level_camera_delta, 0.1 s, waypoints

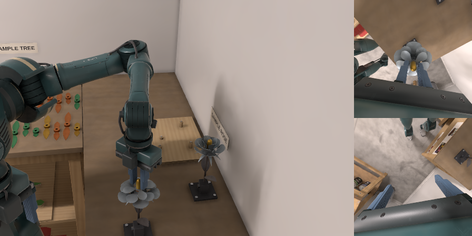R -265 558 432, 0 100 0, 47 0 88, 110. L -56 690 729, 1 100 -1, 84 -2 -55, 24. Base. Camera 1800, 4 55 83, 100 -6 0

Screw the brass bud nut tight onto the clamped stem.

R500500500 L501501499501492501484 B500500500
